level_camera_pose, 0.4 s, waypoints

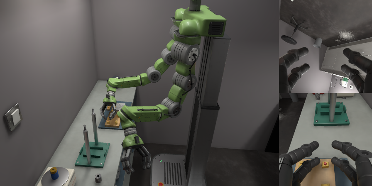R -207 843 1199, -8 59 -81, -100 -1 9, 24, tips 18 -20 146, 18 20 146, -18 19 146, -18 -19 147. L 3 755 680, 23 65 -73, 83 26 50, 66, tips 18 41 147, 18 -41 147, -18 -41 147, -18 41 147. Base. Camera 1711, 1 48 88, 100 -1 0
R448711550492559419400499509024t500500500i500500500m500500500r500500500 L501689420523565427583526550066t500500500i500500500m500500500r500500500 B500500500

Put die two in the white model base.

R448716550492559420401500510024m500501500 L501689420523564427583526550066
